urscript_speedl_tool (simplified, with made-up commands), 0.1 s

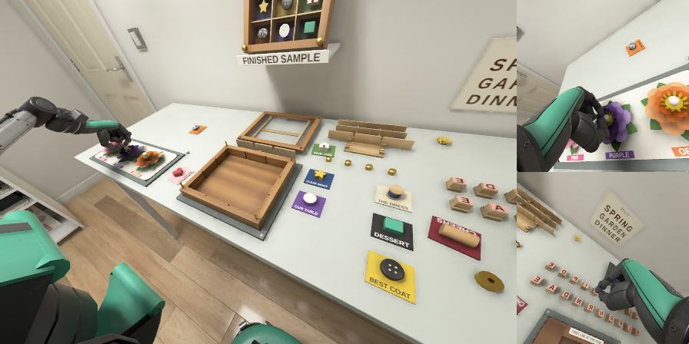R 468 197 142, 0 100 0, 51 0 86, 0, tips 10 44 122, 21 48 125, 6 44 68, -10 42 61, -21 41 55. L -541 298 523, 3 100 2, -23 3 -97, 0, tips 17 -38 105, 19 -55 106, 7 -43 74, -10 -40 66, -21 -39 59. Base. Head 31 30. Camera 1166, -10 68 72, 99 15 0

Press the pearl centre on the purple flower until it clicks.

right: speedl(in_tool([0.000, 0.000, 0.000, 0.00, 0.00, 0.00]), a=5)
right: rq_move(255)
right: set_thumb([0.000, 0.000, 0.000])
right: set_index([0.000, 0.000, 0.000])
right: set_middle([0.000, 0.000, 0.000])
right: set_ring([0.000, 0.000, 0.000])
right: set_little([0.000, 0.000, 0.000])
left: speedl(in_tool([0.000, 0.000, 0.000, 0.00, 0.00, 0.00]), a=5)
left: rq_move(255)
left: set_thumb([0.000, 0.000, 0.000])
left: set_index([0.000, 0.000, 0.000])
left: set_middle([0.000, 0.000, 0.000])
left: set_ring([0.000, 0.000, 0.000])
left: set_little([0.000, 0.000, 0.000])
set_base([0.000, 0.000, 0.00])
set_head([0.00, 0.00])
